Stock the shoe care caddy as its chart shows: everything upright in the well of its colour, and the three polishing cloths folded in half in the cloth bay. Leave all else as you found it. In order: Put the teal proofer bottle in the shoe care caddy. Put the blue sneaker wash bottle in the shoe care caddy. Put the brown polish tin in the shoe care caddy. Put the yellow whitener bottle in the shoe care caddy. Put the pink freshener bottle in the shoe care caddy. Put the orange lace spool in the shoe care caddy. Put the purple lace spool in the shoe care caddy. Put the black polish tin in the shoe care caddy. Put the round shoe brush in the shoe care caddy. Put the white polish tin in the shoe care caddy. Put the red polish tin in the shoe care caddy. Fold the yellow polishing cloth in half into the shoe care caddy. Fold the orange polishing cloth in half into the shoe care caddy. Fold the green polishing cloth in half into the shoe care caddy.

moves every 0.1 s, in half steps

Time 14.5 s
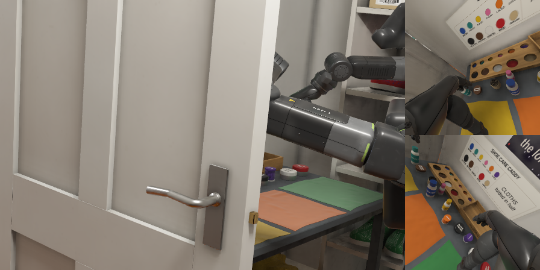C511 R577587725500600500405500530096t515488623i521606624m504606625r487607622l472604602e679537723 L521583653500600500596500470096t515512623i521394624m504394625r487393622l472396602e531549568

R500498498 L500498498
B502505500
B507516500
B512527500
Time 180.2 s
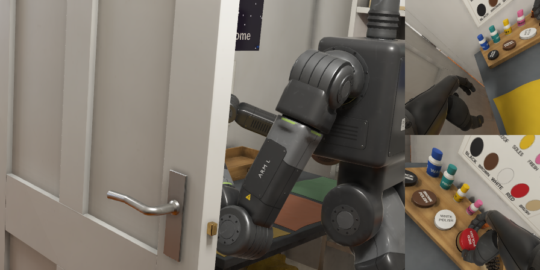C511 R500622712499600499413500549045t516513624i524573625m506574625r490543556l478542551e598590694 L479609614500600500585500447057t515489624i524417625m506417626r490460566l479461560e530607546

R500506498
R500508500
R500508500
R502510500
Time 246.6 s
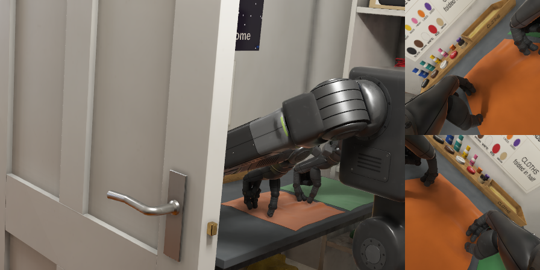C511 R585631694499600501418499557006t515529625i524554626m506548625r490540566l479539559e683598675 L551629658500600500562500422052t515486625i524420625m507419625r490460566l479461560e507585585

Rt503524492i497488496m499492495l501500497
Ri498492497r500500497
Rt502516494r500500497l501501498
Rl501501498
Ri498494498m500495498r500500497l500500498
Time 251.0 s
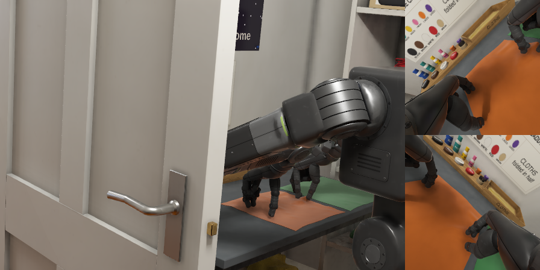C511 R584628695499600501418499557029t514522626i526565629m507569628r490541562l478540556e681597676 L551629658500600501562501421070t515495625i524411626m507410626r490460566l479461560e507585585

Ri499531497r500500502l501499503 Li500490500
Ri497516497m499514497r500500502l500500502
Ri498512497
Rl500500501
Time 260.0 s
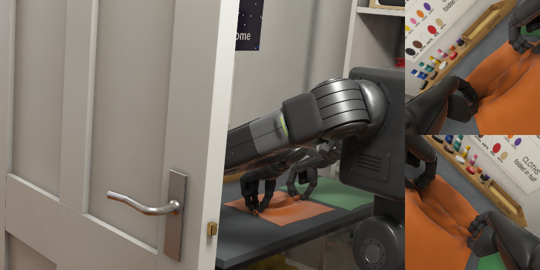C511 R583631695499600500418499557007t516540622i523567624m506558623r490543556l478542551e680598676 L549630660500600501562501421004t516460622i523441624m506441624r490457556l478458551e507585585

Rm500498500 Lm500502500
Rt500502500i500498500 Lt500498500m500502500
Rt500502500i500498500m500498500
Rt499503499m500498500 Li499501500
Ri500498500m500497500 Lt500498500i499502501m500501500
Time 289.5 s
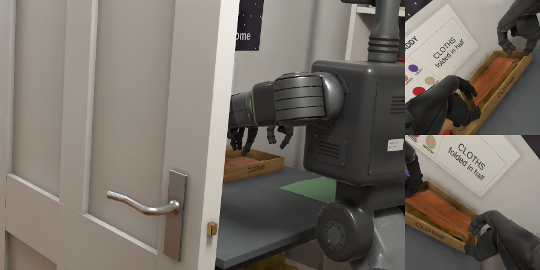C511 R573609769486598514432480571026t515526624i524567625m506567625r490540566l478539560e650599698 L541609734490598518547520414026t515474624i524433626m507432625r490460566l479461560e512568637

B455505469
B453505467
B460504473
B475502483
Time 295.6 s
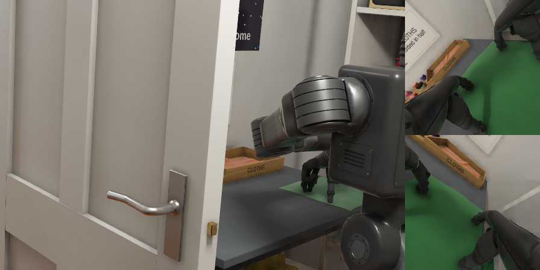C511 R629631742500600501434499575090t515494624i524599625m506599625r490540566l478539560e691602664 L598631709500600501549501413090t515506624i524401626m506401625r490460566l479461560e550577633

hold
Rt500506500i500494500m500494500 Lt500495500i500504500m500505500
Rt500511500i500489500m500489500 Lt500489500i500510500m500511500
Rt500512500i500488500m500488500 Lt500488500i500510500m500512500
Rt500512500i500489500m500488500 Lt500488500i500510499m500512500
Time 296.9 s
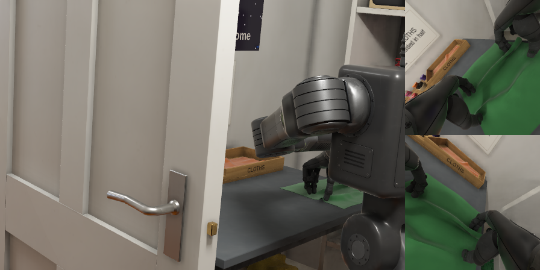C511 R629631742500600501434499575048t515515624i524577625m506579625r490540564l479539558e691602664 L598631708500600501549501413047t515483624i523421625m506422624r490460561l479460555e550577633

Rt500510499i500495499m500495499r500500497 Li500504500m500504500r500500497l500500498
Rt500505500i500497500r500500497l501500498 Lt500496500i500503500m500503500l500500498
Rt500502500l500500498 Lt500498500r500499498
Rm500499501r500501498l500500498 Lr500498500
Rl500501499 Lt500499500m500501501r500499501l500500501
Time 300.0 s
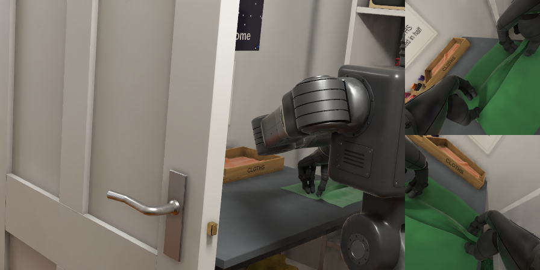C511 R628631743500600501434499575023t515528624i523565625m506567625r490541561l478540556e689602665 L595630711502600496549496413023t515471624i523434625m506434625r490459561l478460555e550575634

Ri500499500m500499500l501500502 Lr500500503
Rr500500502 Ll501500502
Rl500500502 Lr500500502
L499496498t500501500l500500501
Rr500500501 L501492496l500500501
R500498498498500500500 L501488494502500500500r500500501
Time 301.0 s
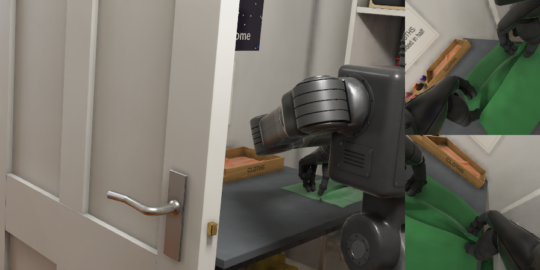C511 R628631743501600500434501575022t515528624i524564625m506566625r490541564l478540558e689602666 L596629710501600498549498413031t515476624i523430626m506430626r490459566l478461559e549575634

L501498496
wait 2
Lt500503500i500498500m500498501
Lt501508499i500493499m500493500
Lt501509499
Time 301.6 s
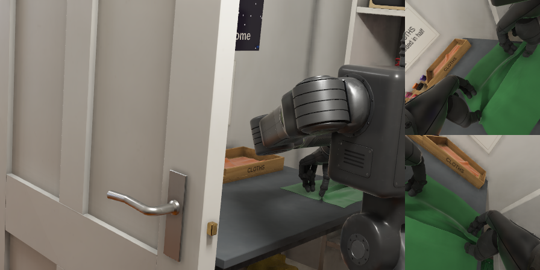C511 R628631743501600500434501575022t515528624i524564625m506566625r490541564l478540558e689602666 L596629710501600498549498413038t515480624i523427626m506427626r490459566l478460560e550575634

Lt501508500
Lt500502500i500499500
hold
Lt499498500
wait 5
L499500498
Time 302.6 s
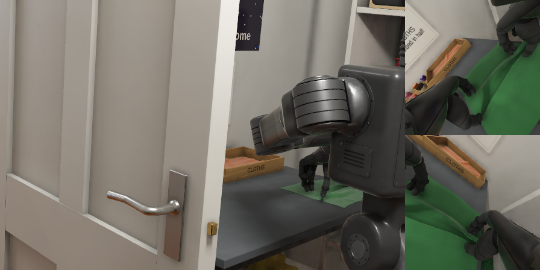C511 R628631743501600500434501575022t515528624i524564625m506566625r490541564l478540558e689602666 L596629710501600498549498413047t515485624i523423625m506422625r490459566l478460560e550575634

L499504498
L499506496
R499500498 L499508496502500500500
L499506498
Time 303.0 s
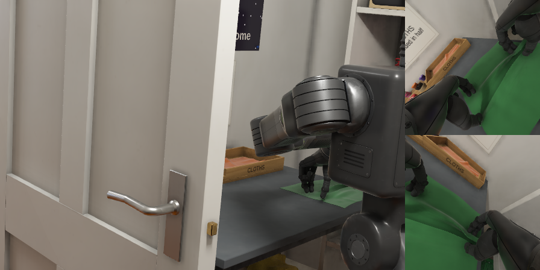C511 R628631743501600500434501575022t515528624i524564625m506566625r490541564l478540558e689602666 L596630710501600498549498413047t515485624i523423625m506422625r490459566l478460560e550576633

L499504498
hold
hold
R501500496t500499500i500501500m500501500r500500501 L501500496t500505500i501493500m500494500
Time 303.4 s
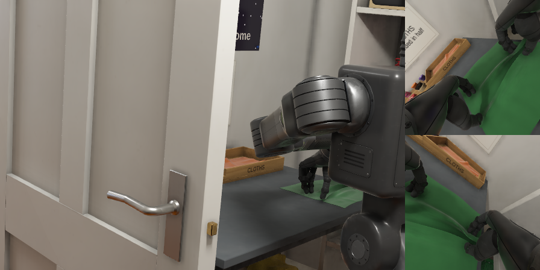C511 R628631743501600500434501575022t515527624i523564625m506566625r490541564l478540558e689602666 L596631710501600499549499413047t515485624i523423625m506422625r490459566l478460560e550576633

R503500495t500494501i500507501m500507501l501499501 L503500495t500513500i501486500m500486500
R506500493t500487500i500515500m500513500r500500501 L504500493t500517500i501478499m500479500
R506500491t500486500i500516500m500514500r500500501 L504500493i500479499m500480500
R504500493t500487500i500516500m500513500 L504500493t501511499i500490499m500485499e501494502
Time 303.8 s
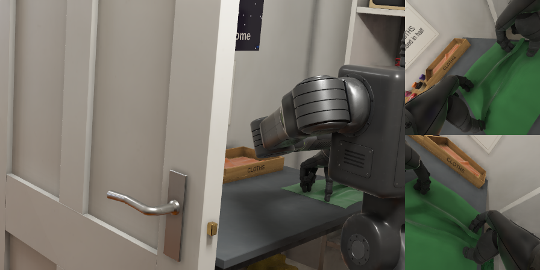C511 R629631742501600500434501575045t515516624i523575625m506577625r491540566l479539559e690602665 L597631709501600499549499413083t515500624i524400624m506405625r490459566l478460560e550577633

R504500493t500491500i500512500m500509500 L502500492i499502500m500489499
R503498495t500496500i501510500m500507500 L501500494t500501500i500506501
Rt500501500 L501500494t500494501m500503501
Rt500502500 L501500494t500488501i500504501m500509501r500500498l501500498
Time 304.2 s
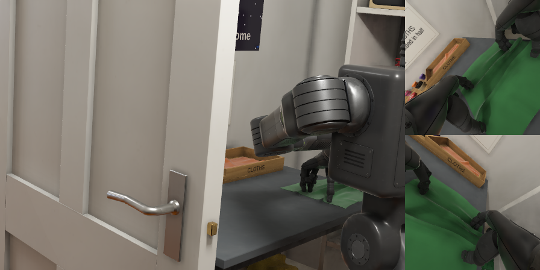C511 R629631741501600500434501575059t515511624i524586625m506584625r491540566l479539559e691602664 L597631708501600499549499413085t515501624i524405625m506398624r490459566l478460560e549576633

R500498498t500503500 L504500493t500498500i500502500m500507501r500501500l500501500
Rt500507499i500496500m500498500r500500499 L504500493i500501500
Rt500511499i499493500m500495500r500500497l500500498 L504500493t500499500i500501500m500503501
Rt500511499i499493500 Lt500491501i500503501m500505501r500500499l501499499
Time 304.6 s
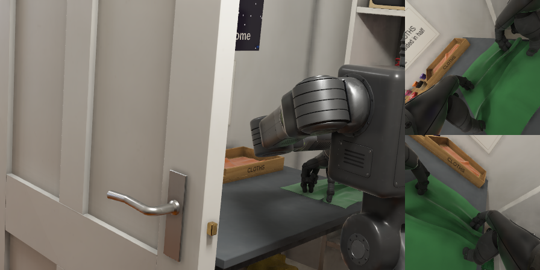C511 R629631741501600500434501575048t515519624i524582625m506582625r491540564l479539558e691602664 L598631708501600499549499413080t515498624i524407625m506400625r490460566l478461560e549576633

Ri499494500m500494500r500500497l501500497 Lt500501500i500499500m500507501r500499500l501500500
Rt500491501i500500501m500500501r499500502l500500502 Li500499500m500508501
Rm500502501l500500502 L501500494498500500500t500507499m500509500r500500501l500500501
Ri501501500r500500502l500500502 Lm500509500
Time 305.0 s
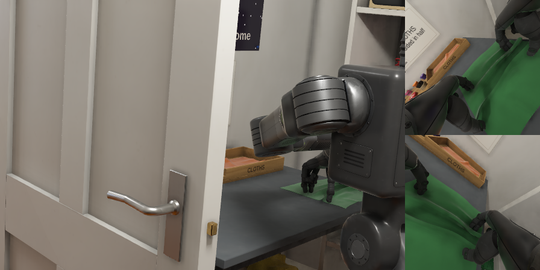C511 R630631741501600500434500575051t515514624i523581626m506580625r490540565l479539559e691602664 L598631707500600499549499413080t515500624i524406625m506404625r490460566l479461560e549576633

Rm500503500r500500501l500500501 Lt500501500m500509500
Rr500500501
Lm500507501
R499498498 L500498498
R499494498m500502501 L500494498
R499488498 L500486498m500505500
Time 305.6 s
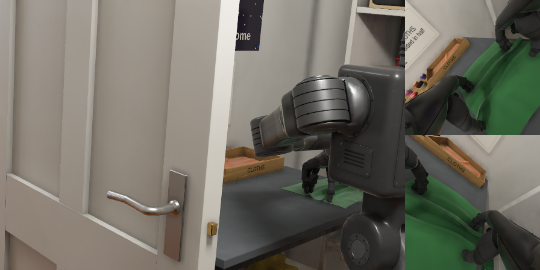C511 R630631741501600500434501575054t515512625i524581625m506581625r490540566l479539560e691602664 L598630707500600499549499413078t515500624i524406625m506409626r490460566l479461560e550576633

R499482498m500502501 L500478498
R498480500m500500499 L498472500m500497500
R498482500498500500500m500499499 L498476500m500495500
R499486498 L498484500m500495500
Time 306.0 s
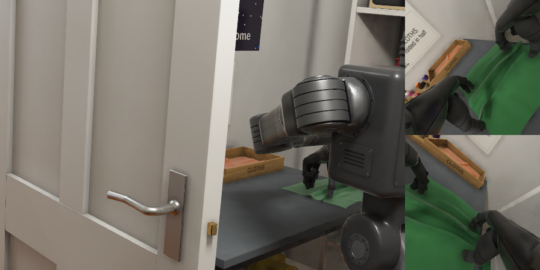C511 R629628742501600499434501575055t515512625i524581625m506582625r490540566l479539560e691601665 L598626708501600499549498413078t515500624i524406625m506409626r490460566l479461560e549574634

hold
hold
hold
Rt500502500i500498500m500498500 L499496498t500497500i500502500m500502500
R498498500t500508500i500492500m500493500 L498496500t500492500i500507500m500508500
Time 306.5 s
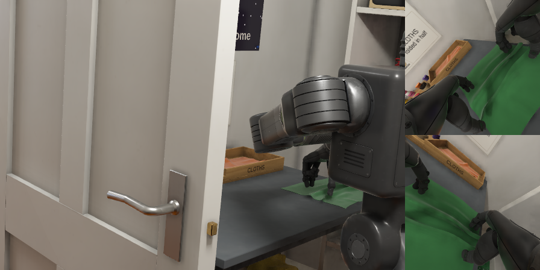C511 R629627741501600499434502575053t515513625i524580625m506581625r490540566l479539560e691601666 L598626708501600498549498413077t515499624i524407625m506408625r490460566l479461560e549574634

R496498501t500512500i500488500m500488500 L496496501t500487500i500512500m500512500
R495498503502500500500t500512500i500488500m500488500 L495498503t500488500i500512500m500512500
R495496503t500511500m500489500 L493498504502500500500t500489500i500512500m500512500
R495496503t500503500i499495500m500495500 L493498504t500490500i500511500m500510500
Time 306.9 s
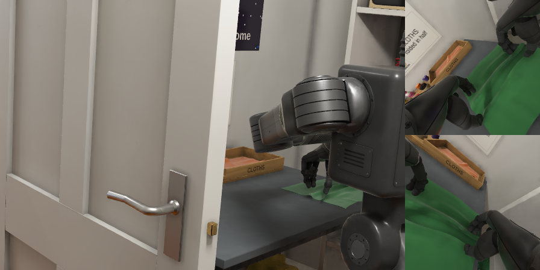C511 R629627742501600499434501575026t515526625i524568625m506567625r490540566l479539560e690601666 L597626709501600499549499413048t515485624i524422626m506423626r490460566l479461560e549574634

R493496503t500504500i500497500m500497500 L493498504t500492500i500505500m500505500
R493498504t500504498i499496499m500498499 L492498506t500498500i500504500m500504500
R493498504502500500500t500502500i500499500m500499500 L492498506502500500500t500498500
R493498503t500505499i500497500m500498500l500500499 L495496505t500497499i500504499m500504499r500500499l500500499
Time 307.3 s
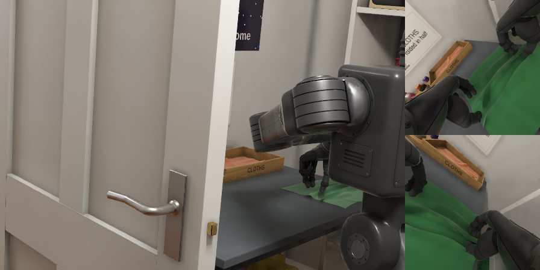C511 R627627744500600500434501575020t515529624i523564625m506565625r490540566l479539560e689601667 L595626711500600500549499413037t515480624i524427626m506428626r490460566l479461560e549574634

R494496501t501511498i499495499m500495499r500500497l501500498 L495498503t500499500i500501500m500501500r499500500
R496496501t500499500i500501500m500501500r500500501l500501500 L495496503t500499500r499500500
R496498501m500502501r500500501l500500501 L495498503m500499500
Ri501503501m500503501l500500501 Lm500499500
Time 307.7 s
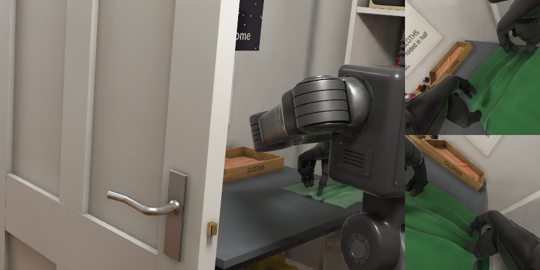C511 R627627744500600500434500575019t515531624i523564625m506565625r490540566l478539560e688601667 L595626712500600500549500413035t515478624i524428626m506429625r489460566l478461559e549573634

R498496500 L498498500r501500500
hold
hold
Ll500500501
R499498498
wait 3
R499498496
hold
hold
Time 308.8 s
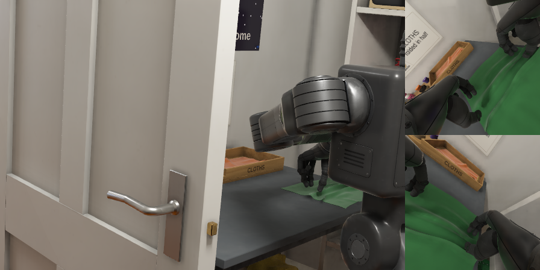C511 R626627744500600500434500575020t515529624i524564625m506565625r490540566l479539560e688601667 L594626712500600500549500413035t515478624i524428626m506428625r490460566l478461560e549573634

R499496498
hold
R499498498 L499500498
R499500498 L499502498
R500502498 L499506496
R500504498501500502500 L501510496502500500500
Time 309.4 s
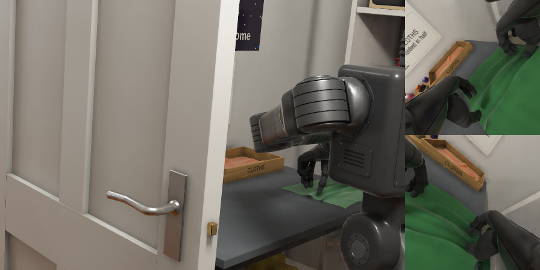C511 R626628744500600500434500575020t515529624i524564625m506565625r490540566l479539560e687601667 L594627712500600500549500413035t515478624i524428626m506428625r490460566l478461560e549574634

R500506498 L501514496
R499508496 L501514496
R501508496 L501512494
R501508496 L504510493
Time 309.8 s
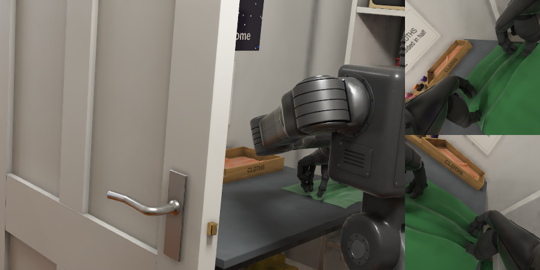C511 R627630744499600500434499575020t515529624i524564625m506565625r490540566l479539560e688602666 L595630711500600501549500413035t515478624i524428626m506428625r490460566l478461560e549576634

R501504496 L504506493
R501502496 L503504495
hold
hold
Rt500502500i500497500m500497500 Lt500498500i500503500m500503500
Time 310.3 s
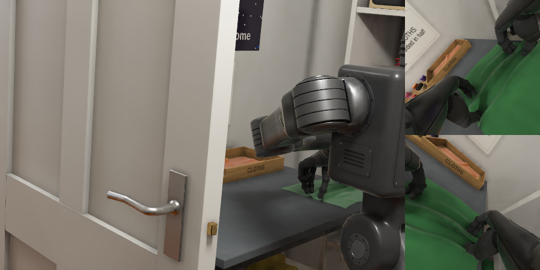C511 R627631744499600501434499575020t515529624i524565626m506565625r490540566l479539560e688602666 L595631711500600501549501413035t515478624i524428626m506428625r490460566l478461560e550576633

R499500498t500504500i500494500m500495500 L499500498501500502500t500496500i500506500m500505500
Lm500505500
Rt500504500i499493499m500495500 L498500500t500495500i500506500m500505500
R499500498t500503500i499492499m500495500 L496500501t500495500i500506500m500505500
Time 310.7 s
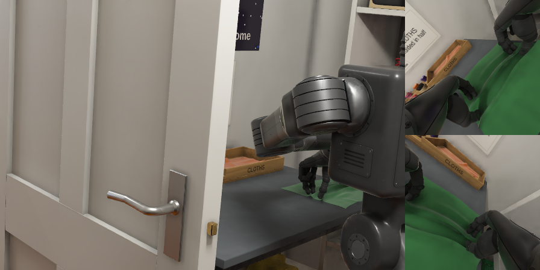C511 R627631744499600501434499575012t515533624i524561626m506560625r490540566l479539560e688602666 L595631711499600501549501413029t515477625i524434626m506433625r490460566l478461560e550576633

Rt500503500i499492499m500495500 L493502503i500506500m500505500
R498500500t500503500m500495499 L493502503502500500500t501499500i500506500m500505500
R498500500502500500500t500504500i500493499m500494499 L491502504i500506500m500505500
Rt500504500i500494499m500495500 Li500506500m500505500
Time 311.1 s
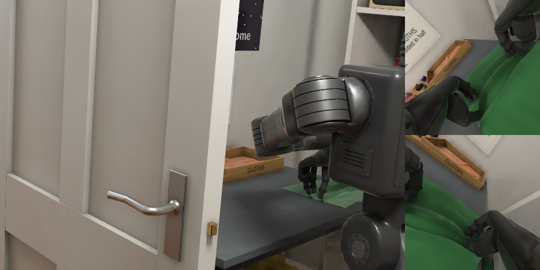C511 R626631744499600501434499575004t515535624i524555626m506554625r490540566l479539560e688602666 L595630711500600501549501413024t515479625i524440626m506439625r490460566l478461560e550576633

R498500500t500505500i500494499m500495500 L493502503i500507500m500505500
Rt500505500i500495499m500495500 L493502503t500496499i500507499m500505500
R496502501t500506499m500495499 Li500507499m500505500
Ri499498499m500497498r500500499 L493502503501500502500i500507499m500506500
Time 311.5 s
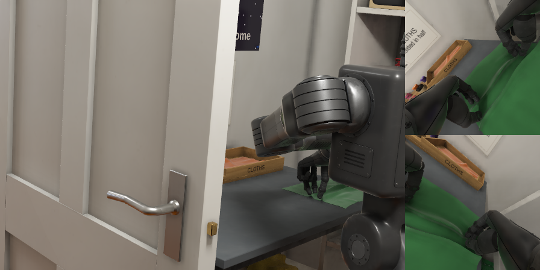C511 R626630744499600501434498575000t515536626i525549625m507550626r490540566l479539560e688602666 L595630712500600501549501413018t515480625i524448626m506445626r490460566l478461560e550576633

Rt501512496i498496499m499495497r500500498l500501498 Lm500506500
Rt501516495i498495498m499494497r500500497l501500497 Lm500506500
Rr500500497 L496502501t500493499i499501499m500502499
Rr500500497l501501497 Lt500488498i499502499m500503498r500500499l501500498
